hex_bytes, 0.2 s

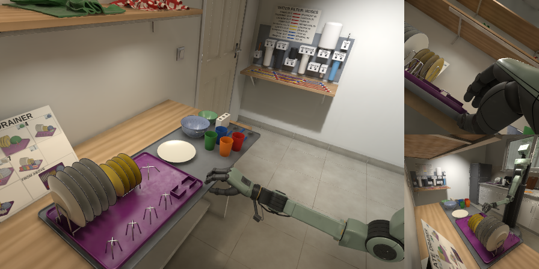R 97 693 755, -81 49 31, -46 -87 18, 25, tips 24 33 149, 30 77 150, 8 77 150, -13 48 80. Base. Camera 726, 5 52 85, 100 -9 0

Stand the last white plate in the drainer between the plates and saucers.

7CF83085A800800800EA07F08067FC8008008008008008008008008008048007FF
